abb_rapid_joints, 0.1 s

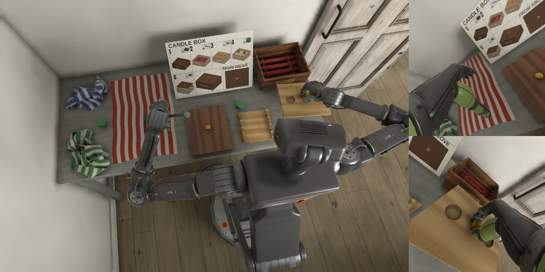R joints 81 79 -85 136 -130 67 -117, 413 -277 928, 6 0 -100, 100 2 6, 10, tips 15 32 124, 24 57 126, 7 57 125, -10 43 56, -22 42 51. L joints 8 72 27 127 76 -97 27, 370 392 1043, 0 0 -100, -100 0 0, 96, tips 15 12 123, 21 -106 124, 4 -106 125, -13 -107 122, -28 -104 102. Torso joints 380. Base. Camera -136 302 2052, 36 -5 -93, -18 -98 -2
T_ROB_R: MoveAbsJ [80.6,79.4,-85.0,135.6,-129.5,66.7,-117.0], vmax, fine, tool0;
T_ROB_R: g_MoveTo 9.9;
T_ROB_R: Set_thumb [14.6,32.1,124.1];
T_ROB_R: Set_index [24.5,56.8,125.9];
T_ROB_R: Set_middle [6.5,57.2,125.4];
T_ROB_R: Set_ring [-10.0,42.7,55.6];
T_ROB_R: Set_little [-21.9,42.1,50.6];
T_ROB_L: MoveAbsJ [8.2,72.1,27.1,126.7,75.8,-97.0,27.4], vmax, fine, tool0;
T_ROB_L: g_MoveTo 96.0;
T_ROB_L: Set_thumb [15.0,12.0,123.1];
T_ROB_L: Set_index [21.1,-105.6,124.2];
T_ROB_L: Set_middle [4.0,-106.2,125.3];
T_ROB_L: Set_ring [-12.6,-106.9,121.5];
T_ROB_L: Set_little [-28.1,-104.4,102.2];
Set_torso [380.3];
Set_base [0.0,0.0,0.0];

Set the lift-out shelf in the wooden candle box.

T_ROB_R: MoveAbsJ [87.2,79.3,-85.7,135.6,-123.7,69.3,-119.0], vmax, fine, tool0;
T_ROB_R: g_MoveTo 0.0;
T_ROB_R: Set_thumb [16.6,48.3,119.2];
T_ROB_R: Set_index [21.8,47.9,122.0];
T_ROB_R: Set_middle [6.0,50.5,122.2];
T_ROB_R: Set_ring [-10.1,42.3,56.1];
T_ROB_R: Set_little [-21.4,41.7,50.9];
T_ROB_L: MoveAbsJ [8.1,72.0,27.2,126.8,75.7,-97.0,27.4], vmax, fine, tool0;
